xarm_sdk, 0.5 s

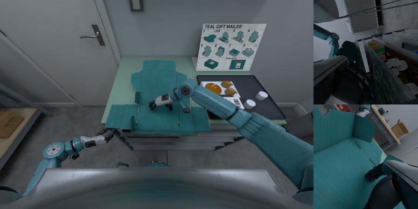R 450 -26 15, 13 1 -99, 4 100 2, 96, tips 16 -10 122, 21 102 125, 4 103 125. L 336 260 -21, 83 -24 -50, 19 97 -14, 15, tips 15 -32 125, 21 -62 125, 4 -61 125. Base. Head 0 56. Camera 127 0 541, 56 0 -83, 0 -100 0
right.set_servo_cartesian([449.5, -26.4, 15.1, 179.0, 7.2, 177.3])
right.set_gripper_position(850)
right.move_thumb(15.5, -9.7, 122.4)
right.move_index(21.1, 102.3, 125.1)
right.move_middle(4.0, 102.7, 125.3)
left.set_servo_cartesian([335.7, 260.2, -21.1, -163.8, 58.9, -177.4])
left.set_gripper_position(132)
left.move_thumb(15.1, -31.6, 124.8)
left.move_index(21.0, -61.6, 125.1)
left.move_middle(4.1, -61.4, 125.2)
base.move(0.0, 0.0, 0.0)
head.move(0.1, 56.2)

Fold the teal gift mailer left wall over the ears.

right.set_servo_cartesian([445.5, -29.3, -2.9, 179.9, 6.0, 178.0])
right.set_gripper_position(725)
right.move_thumb(15.8, -4.0, 123.4)
right.move_index(21.4, 101.6, 126.1)
right.move_middle(6.5, 98.2, 127.1)
left.set_servo_cartesian([355.8, 231.4, 57.5, -148.2, 48.8, -178.9])
left.set_gripper_position(133)
left.move_thumb(14.6, -31.8, 124.7)
left.move_index(21.0, -61.2, 125.8)
left.move_middle(4.2, -61.6, 125.2)
base.move(0.0, -0.1, 0.0)
head.move(0.2, 56.0)
